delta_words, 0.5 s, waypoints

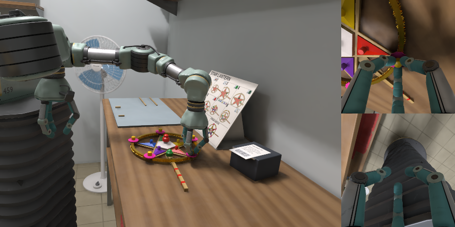R -304 269 689, 0 100 0, -96 0 -28, 31, tips 0 -24 147, 20 12 146, -21 12 146. L 99 378 849, 0 100 0, 99 0 10, 10, tips 0 13 145, 11 -7 145, -11 -7 145. Base. Camera 418, 2 28 96, 100 -6 0

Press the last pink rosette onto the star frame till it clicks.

R right 0i500500500m500500500 L left 1 down 16 tipaway 0 close 10t500490495i487509491m512508493 B500500500
